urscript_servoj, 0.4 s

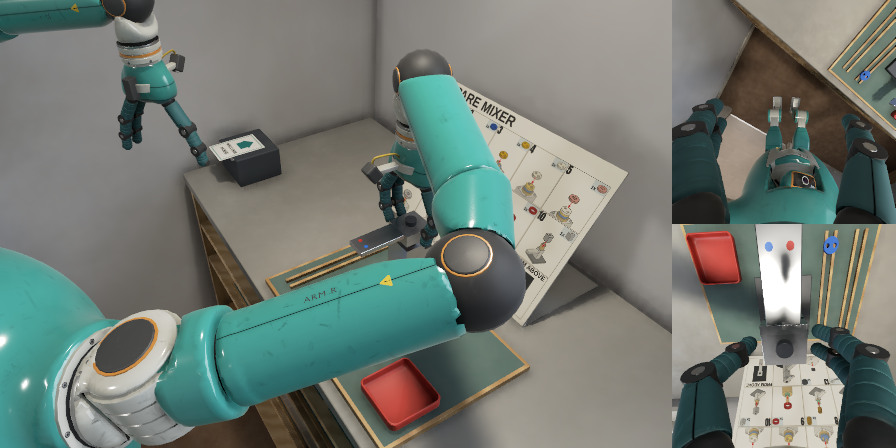R joints 125 89 -78 95 108 -102 -22, 507 -353 205, 0 0 -100, 54 84 0, 60, tips 0 -39 146, 12 38 146, -12 38 146. L joints 150 55 -84 96 -55 96 -15, 436 49 281, 0 0 -100, 0 -100 0, 126, tips 0 75 145, 12 -74 147, -12 -74 147. Torso joints 369. Base. Camera -107 -548 714, 69 37 -62, 45 -89 -3
servoj([2.1857, 1.5620, -1.3574, 1.6499, 1.8825, -1.7767, -0.3859]) # right
rq_move(133) # right
set_thumb([0.000, -0.039, 0.146]) # right
set_index([0.012, 0.038, 0.146]) # right
set_middle([-0.012, 0.038, 0.146]) # right
servoj([2.6171, 0.9543, -1.4740, 1.6801, -0.9599, 1.6837, -0.2618]) # left
rq_move(0) # left
set_thumb([0.000, 0.075, 0.145]) # left
set_index([0.012, -0.074, 0.147]) # left
set_middle([-0.012, -0.074, 0.147]) # left
set_torso([0.369])
set_base([0.000, 0.000, 0.0000])

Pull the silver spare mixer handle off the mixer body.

servoj([2.1767, 1.5651, -1.3584, 1.6564, 1.8805, -1.7658, -0.3857]) # right
rq_move(149) # right
set_thumb([0.000, -0.035, 0.146]) # right
set_index([0.012, 0.034, 0.146]) # right
set_middle([-0.012, 0.034, 0.146]) # right
